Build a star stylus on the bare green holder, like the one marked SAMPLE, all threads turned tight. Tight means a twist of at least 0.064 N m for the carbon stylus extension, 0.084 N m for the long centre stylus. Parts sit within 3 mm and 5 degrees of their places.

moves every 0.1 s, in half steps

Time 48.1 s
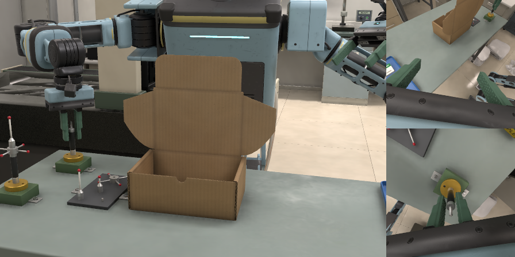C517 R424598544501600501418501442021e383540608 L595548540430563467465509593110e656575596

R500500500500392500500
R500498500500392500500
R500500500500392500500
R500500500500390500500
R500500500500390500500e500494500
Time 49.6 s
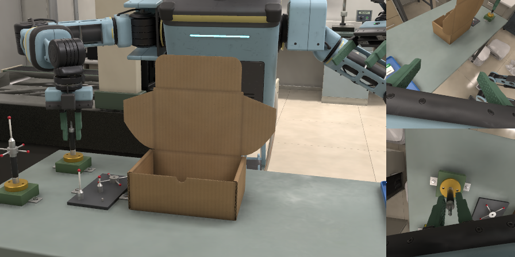C517 R424598544501600501599499515021e383539608 L595548540430563467465509593110e656575596

R500500500500500500500
R500500500500500500479
hold
hold
hold
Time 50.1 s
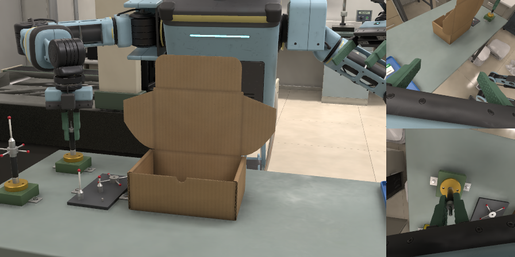C517 R424598544501600500599499515013e383539608 L595548540430563467465509593110e656575596

R500500500500506500500
R500500500501546498500
R500500500501590498500e499498502
R500500500498612499500
R500502500498616499500
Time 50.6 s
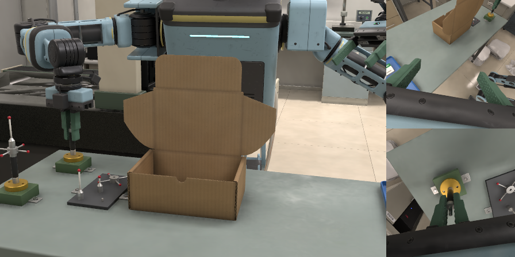C517 R424598544501600500586499449013e383539608 L595548540430563467465509593110e656575596

R500502500500616497500e499498502
R500502500500614497500
R500502500497612497500
R500502500497612497500
R501502498497614497500e499500504
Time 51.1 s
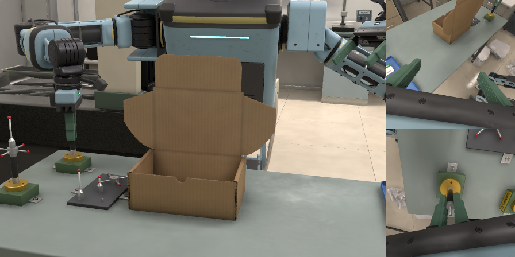C517 R424598544501600500497500400013e383540609 L595547540430563467465509593110e657575596

R501502498497612497500
R501502498497612497500
R501502498497612497500e500500500
R501502498498612499500
R500502497498612499500
